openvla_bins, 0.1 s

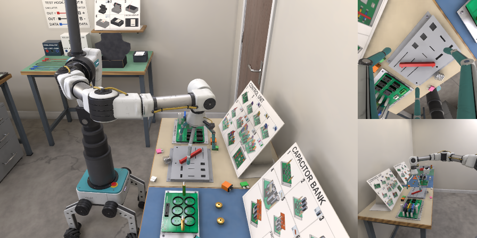R 68 134 1198, -4 83 56, -98 8 -18, 165, tips 0 -89 200, 77 44 200, -77 45 199. Base. Camera 799, -2 -86 -51

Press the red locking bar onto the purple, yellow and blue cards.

131 130 127 128 110 115 240 128 128 128 128 128 128 128 128 128 128 128 128
